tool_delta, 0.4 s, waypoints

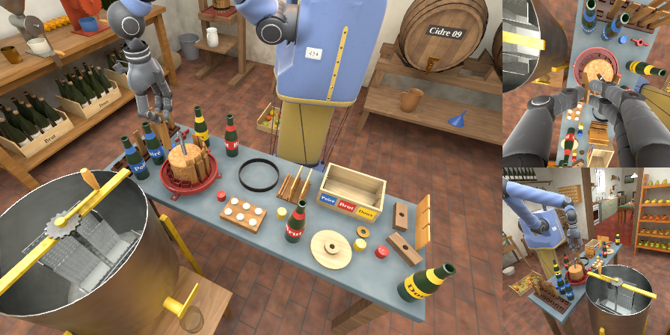R -280 460 616, -1 100 2, 30 -2 95, 3, tips 0 -13 177, 15 13 178, -15 12 178. Base. Camera 824, 1 75 66, 100 -1 0

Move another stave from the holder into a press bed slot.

R452463581502499466497t500507496i500495499m500494498 B500500500
